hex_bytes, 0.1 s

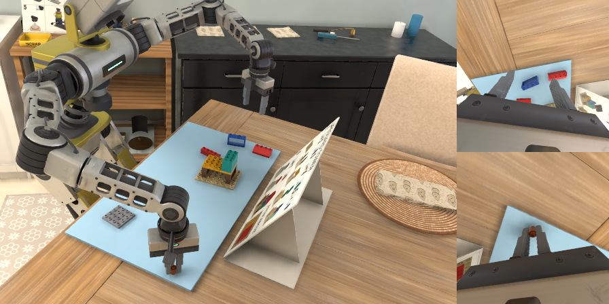R -68 807 640, 0 100 0, -97 0 -24, 15. L 147 693 1265, 0 100 -1, 65 0 -76, 73. Base. Camera 835, 5 58 81, 100 -8 0

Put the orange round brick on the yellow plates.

800800800800800800FF384F7DA8317FD7FE7C0566800800800
